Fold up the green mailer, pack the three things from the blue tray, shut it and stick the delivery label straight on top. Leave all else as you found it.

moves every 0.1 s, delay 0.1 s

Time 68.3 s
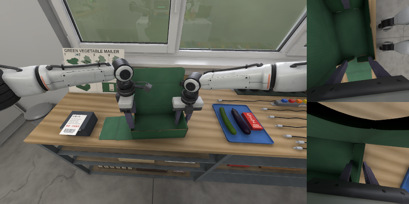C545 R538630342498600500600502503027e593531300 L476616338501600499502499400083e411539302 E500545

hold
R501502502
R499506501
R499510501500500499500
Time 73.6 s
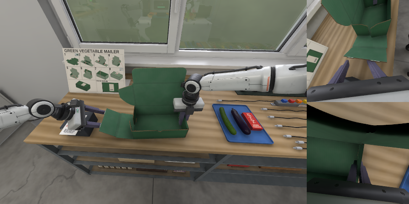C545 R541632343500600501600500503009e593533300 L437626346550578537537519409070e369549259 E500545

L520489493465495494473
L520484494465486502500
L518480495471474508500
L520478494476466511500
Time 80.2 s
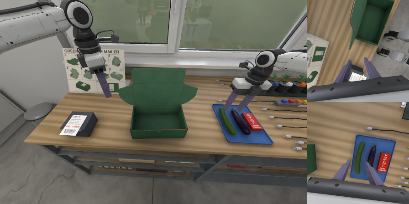C545 R605612350499600499600501495058e620528279 L452580350501600500541499409050e400523294 E500545

L513480535501530501500
L511484528501525500500
L506492514501513500500
hold
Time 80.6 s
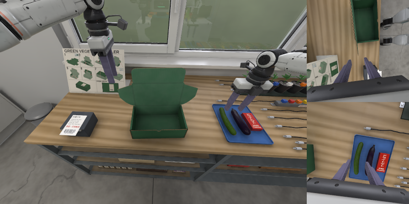C545 R605612350500600500600500495058e620529279 L457572362500600499503499400050e416519301 E500545

hold
L500500501
R500500500500501500500
hold
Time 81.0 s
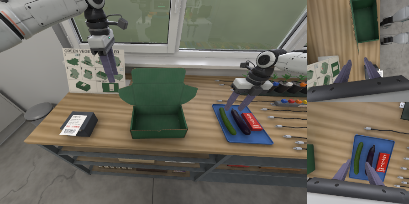C545 R605612351500600500600500495058e620529279 L457572363500600500502500400050e417519301 E500545

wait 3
R499500499
R499499499
hold
hold
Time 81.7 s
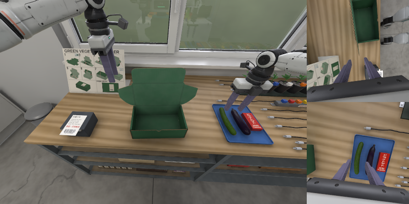C545 R604612350500600500600500494058e620528279 L457572363500600500502500400050e417519301 E500545

hold
R499520496500500500496
R498540493e501511500
R498546493
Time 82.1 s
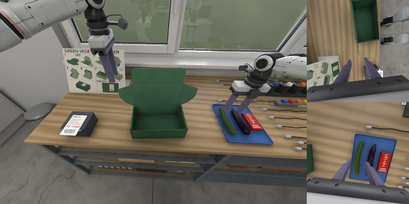C545 R604618349500600499600500494055e620530279 L457572363500600500502500400050e417519301 E500545

R498540495500500500496
R499528497
R500515500501500500496
R500506501
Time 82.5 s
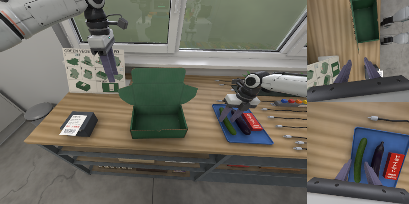C545 R604633347500600499600500494046e620536280 L457572363500600500502500400050e417519301 E500545

R500502500500500500496
hold
R501500500500500500496
hold
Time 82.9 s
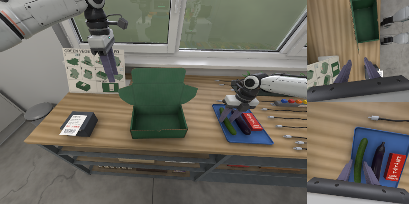C545 R604634348500600500600500494038e619536281 L457572363500600500502500400050e417519301 E500545

R500500500500500500496
R500500500
R500500500500500500496
hold
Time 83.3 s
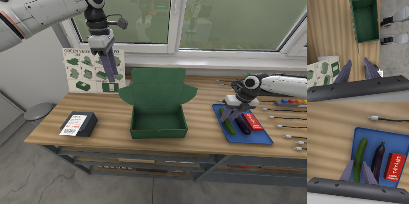C545 R604634347500600500600500494032e620536280 L457572363500600500502500400050e417519301 E500545

R500500500500500500496
hold
R500500500500500500496
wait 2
R499483500500499500506
R497468499501496499500e505484493
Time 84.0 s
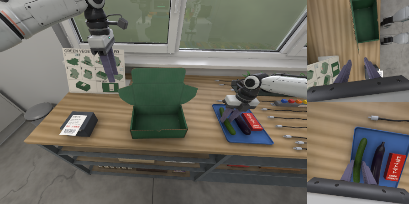C545 R604633347500600500600500494030e620536280 L457572363500600500502500400050e417519301 E500545

R490466497502487498500e505482492
R484473494502477497500e505485491
R480479493503471496500e504489493
R478483492504468496500e504491493
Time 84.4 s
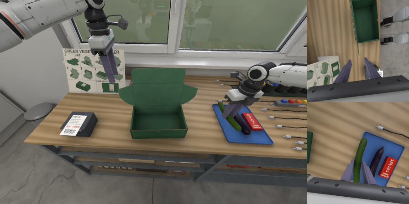C545 R599620346503600504598496520030e622530277 L457572363500600500502500400050e417519301 E500545

R477484492504467496500
R475484493504467496500
R472485493504467496500
R468486493504467496500
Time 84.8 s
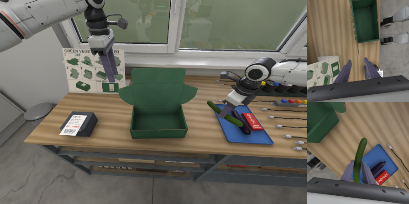C545 R588613342506599513576487564030e624526274 L457572363500600500502500400050e417519301 E500545

R466488496504471496500e495493505
R464491498503477497500e490492511
R460495501502483498500e485493517
R454497503502486499500e479492522
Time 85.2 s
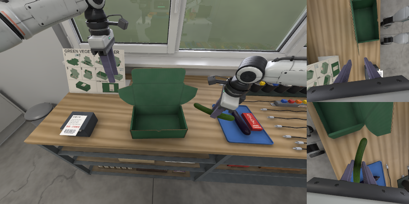C545 R572608341505598521543479588030e622524275 L457572363500600500502500400050e417519301 E500545

R446499504501488499500e471491528
R440499506501488499500
R437499507502488499500
R437500507502488499500
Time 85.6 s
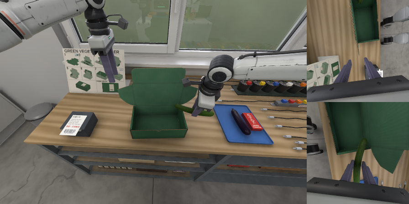C545 R548607343503597523525477594030e609520288 L457572363500600500502500400050e417519301 E500545

R437500506502488499500e453497526
R438500506502488499500e452498522
R444503507502488499500e455503518
R452510506502490499500e461508514
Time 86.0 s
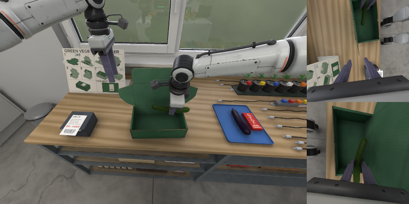C545 R520608346501597526506474596030e588520300 L457572363500600500502500400050e417519301 E500545

R467523507502494500500e470516511
R482536508501497501500e481521508
R493542508
R499540507
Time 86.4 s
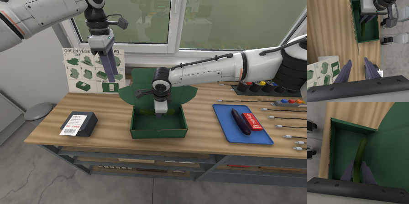C545 R508620349499596527498473596030e574526305 L457572363500600500502500400050e417519301 E500545

R500532504
R501524501501500500512
R501513500
R500503500500500500500
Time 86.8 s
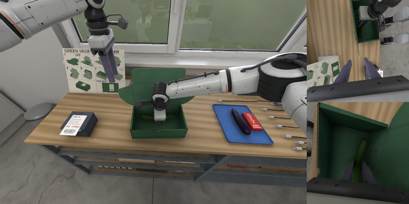C545 R508633351499596528498472596030e571535306 L457572363500600500502500400050e417519301 E500545

hold
hold
hold
hold
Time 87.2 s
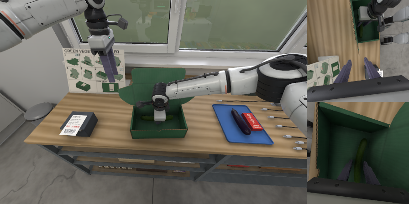C545 R507633351499596528498472596042e571536306 L457572363500600500502500400050e417519301 E500545

hold
hold
R500475495
R501450489500500500515e510468496
R508445488500502500500e516464493
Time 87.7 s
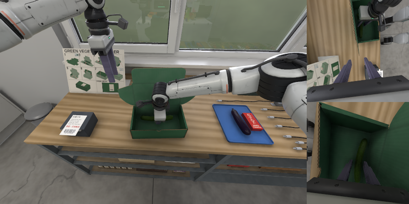C545 R507629350499596527498473596042e572534306 L457572363500600500502500400050e417519301 E500545

R520456489499505500500e522473491
R539475492498511501500e536482487
R557491494497515502500e547492483
R565497495497517502500e550496479
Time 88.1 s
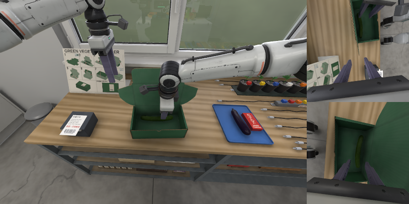C545 R517610345500596527507473596057e583521302 L457572363500600500502500400050e417519301 E500545

R567499494497518502500
R566499494497518502500
R566499495497518502500
R565500496497520502500e537504470
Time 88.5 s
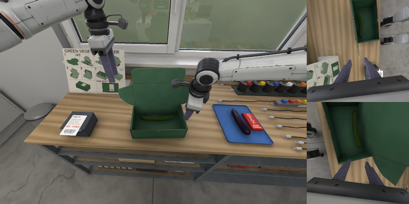C545 R546609343503597523533478592057e605521291 L457572363500600500502500400050e417519301 E500545

R564501498496522502500e531503471
R564501502496525503500e525505474
R563502505496529503500e519507479
R562503507495531503500e513507485
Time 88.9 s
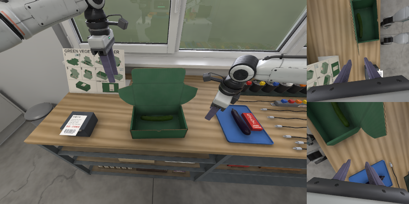C545 R574609342505599516563485576057e620523277 L457572363500600500502500400050e417519301 E500545

R561503509495532504500e509507490
R561504509496533504500e506505493
R561504509496533503500
R560503509496532503500
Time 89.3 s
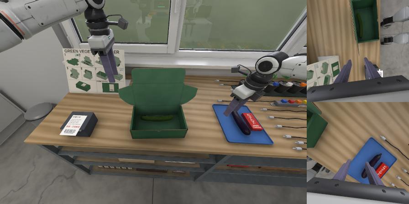C545 R602611345503600506592494538057e625527272 L457572363500600500502500400050e417519301 E500545

R555503508496530504500
R534501505498518502500
R512500502499506500500
hold
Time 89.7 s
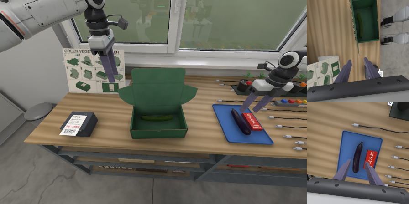C545 R623612348499600500600501498057e624530274 L457572363500600500502500400050e417519301 E500545

hold
R498521496501501499497
R497542491501503499500e503510499
R498548491
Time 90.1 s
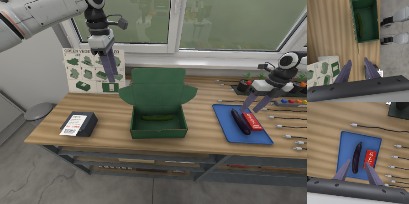C545 R624615348500600500600500497057e624531274 L457572363500600500502500400050e417519301 E500545

R497542495500501500500
R498530497500501500496
R500516499500501500496
hold
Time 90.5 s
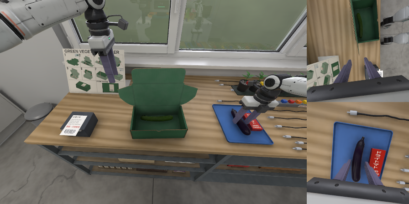C545 R623634344500600499600500494053e623537276 L457572363500600500502500400050e417519301 E500545

R500501500501500500496
hold
R500500500500500500496
hold
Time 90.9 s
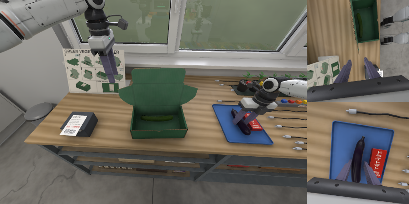C545 R623635345500600500600500493046e624538275 L457572363500600500502500400050e417519301 E500545

R500500500500500500496
hold
R500500500500500500496
R500500500
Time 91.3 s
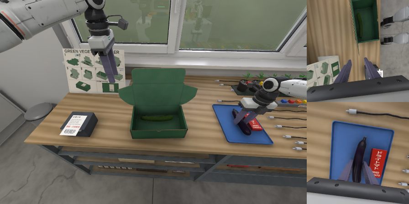C545 R623635345500600500600500493038e624538276 L457572363500600500502500400050e417519301 E500545

R500500500500500500496
hold
R500500500500500500496
hold
R500500500500500500506
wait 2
R498481500500499500500
R494463499500496500500
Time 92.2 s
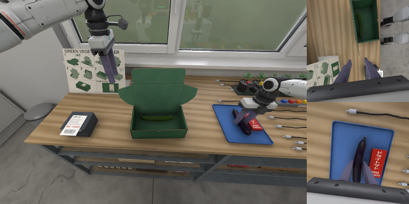C545 R623635345500600500600500494035e624538276 L457572363500600500502500400050e417519301 E500545

R483462497500487500500
R471472495499477500500e501486497
R464480495499471500500e499488499
R460484494499469501500e498491501
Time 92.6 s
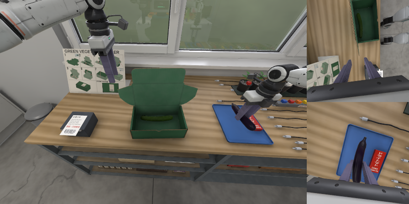C545 R615621343501600500599499513035e625532272 L457572363500600500502500400050e417519301 E500545

R459486493500469501500e497494504
R459486494500468500500e495493506
R458485494500468500500e494493507
R455485494499468501500e491491510
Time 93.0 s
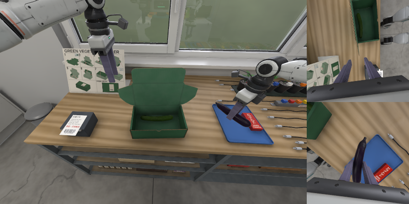C545 R598614341501600500582499558035e624528273 L457572363500600500502500400050e417519301 E500545

R453488494499470501500
R451490495500474500500
R448494496500480500500
R445497498500485500500e475493524
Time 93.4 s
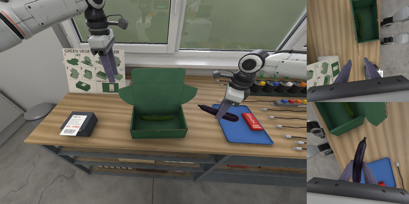C545 R577608338500600500548500588035e619525279 L457572363500600500502500400050e417519301 E500545

R441499499500487501500e471495526
R439499499500487501500e466496527
R437500499500487501500e462498527
R436500500500488501500e457498526
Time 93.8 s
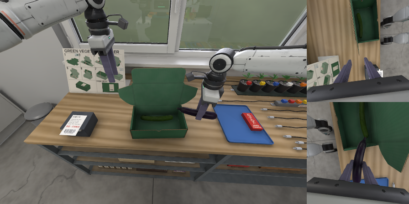C545 R551608338501600500527500596035e606522290 L457572363500600500502500400050e417519301 E500545

R436500499500488500500e454501524
R438500499501488500500e454502520
R444505499501489501500e456504516
R453511499500490501500e461508512
